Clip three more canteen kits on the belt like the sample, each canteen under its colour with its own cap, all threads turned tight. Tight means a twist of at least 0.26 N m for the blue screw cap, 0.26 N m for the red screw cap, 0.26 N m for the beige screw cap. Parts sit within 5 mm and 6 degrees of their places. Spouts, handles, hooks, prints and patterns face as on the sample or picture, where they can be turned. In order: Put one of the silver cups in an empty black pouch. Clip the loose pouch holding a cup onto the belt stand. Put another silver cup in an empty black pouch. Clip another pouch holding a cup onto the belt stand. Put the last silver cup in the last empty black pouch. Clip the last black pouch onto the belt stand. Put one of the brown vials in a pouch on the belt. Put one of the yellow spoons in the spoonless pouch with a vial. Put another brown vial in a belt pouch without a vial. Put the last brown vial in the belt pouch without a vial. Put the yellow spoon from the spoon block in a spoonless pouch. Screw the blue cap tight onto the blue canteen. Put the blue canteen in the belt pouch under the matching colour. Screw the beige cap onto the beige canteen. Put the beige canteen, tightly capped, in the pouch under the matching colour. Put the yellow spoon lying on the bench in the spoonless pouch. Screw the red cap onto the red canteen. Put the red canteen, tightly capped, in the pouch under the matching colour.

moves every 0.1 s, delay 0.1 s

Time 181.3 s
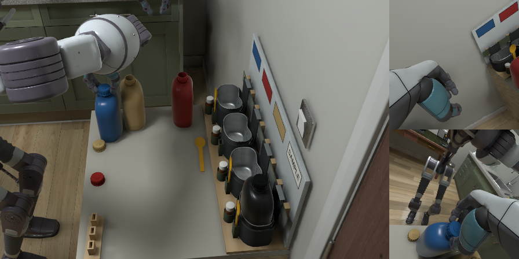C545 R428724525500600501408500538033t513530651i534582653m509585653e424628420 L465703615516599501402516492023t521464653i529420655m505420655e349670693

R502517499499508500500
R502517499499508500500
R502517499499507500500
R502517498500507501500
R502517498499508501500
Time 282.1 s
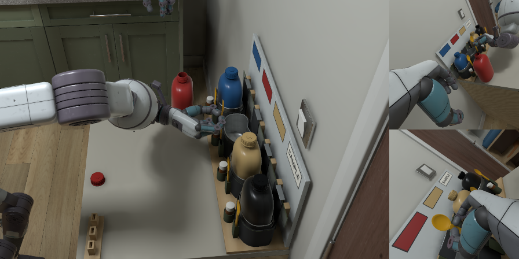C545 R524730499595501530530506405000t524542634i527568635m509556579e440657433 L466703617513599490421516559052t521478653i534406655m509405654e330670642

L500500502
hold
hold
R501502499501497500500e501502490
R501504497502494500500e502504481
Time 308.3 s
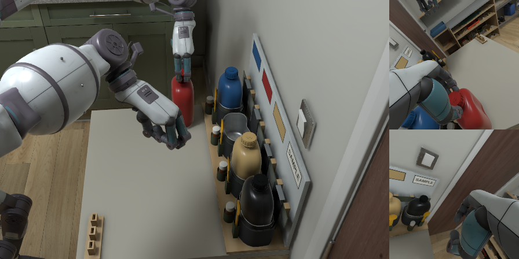C545 R486684426512599491581485443011t524536633i526580636m509554593e403618345 L491721545503600499485502599034t522470653i534416654m509415654e391663621

L500502500t501501500i499499500m500500499
Lm500500499
Lt501500500i500499500m500500499
Lt501503500i500496500m500497499
Lt500507500i500492500m500492500
Lt499510500i500488500m500487501
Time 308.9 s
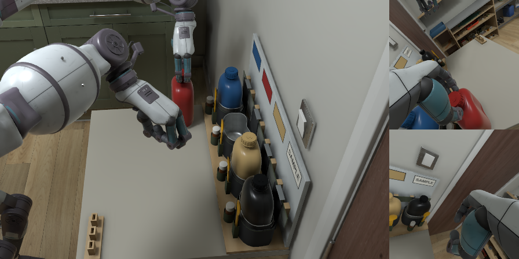C545 R486683426512599491581485443011t524536633i526580636m509554593e403618345 L491721545502600499485502599040t523474653i533413654m509413653e391663621

Lt499506500i500493500m500492501
L500499500500498500500t499502500m500498501
L500498501500492500500
L501497501500484500500
L500498501500475500500
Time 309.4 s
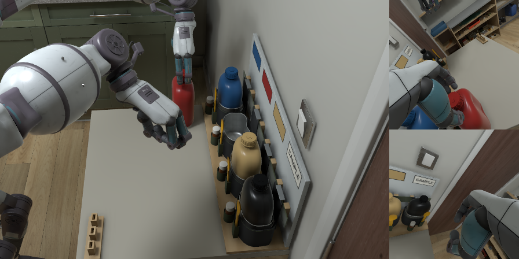C545 R486684426512599491581485443011t524536633i526580636m509554593e403618345 L492721545502600499481501598058t522481653i533403654m509403654e391663622

L500500500499469500500e478494514
L499500500499465500500
L499499500499464499500
L499500499499465499500e485490507
L500500499499465499500
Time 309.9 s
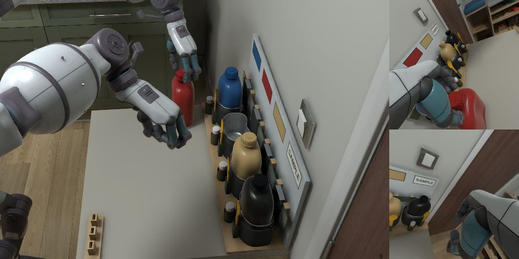C545 R486683426512599491581485443011t524536633i526580636m509554593e403618345 L492721545501600499435501576057t521481653i533403654m509404654e381660627

L500500499500466500500
L499500499500465500500
L499501499500463499500
L500500500500461499500
L501500500500459499500
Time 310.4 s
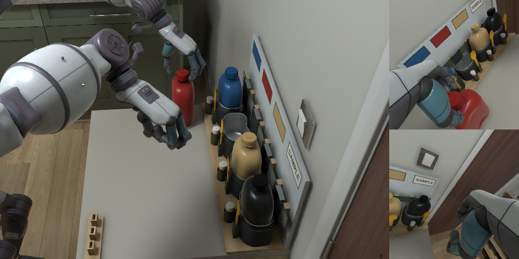C545 R486684426512599491581485443011t524536633i526580636m509554593e403618345 L491721545501600498403501525057t521481653i533403654m509404654e379657628

L501499499500455500500
L500500498501452500500e534490477
L500501499501450500500e539486471
L501500499501450500500
L501501499501450501500t500498500i500501500m500501500e544491462
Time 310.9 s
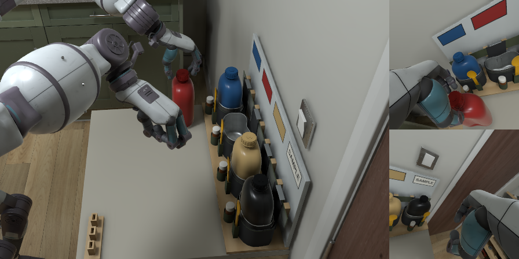C545 R486683426512599491581485443011t524536633i526580636m509554593e403618345 L491721545503600497413501450057t521481653i533403654m509404654e391654620

L501500499501450502500t500496500i500504500m500503500
L500500499501450502500t500492499i500503500m500503499e540495460
L500500499501455502500t500499500i501500500m500501500e533484461
L500501499501461502500t500499500i500501500m500501500e525473464
L500499499501469502500t501490499i500506499m500506499e519472468
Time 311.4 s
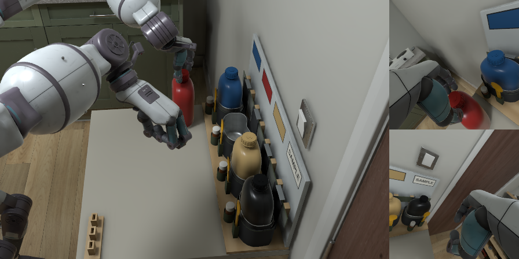C545 R486684426512599491581485443011t524536633i526580636m509554593e403618345 L491721545503600497479498402049t522476653i533405654m509406654e410650603

L500498500501477502500t500501500i500502500m501500500e514477474
L500499500500486502500
L500500500500494502500m500497501e504494492
hold
L500500500
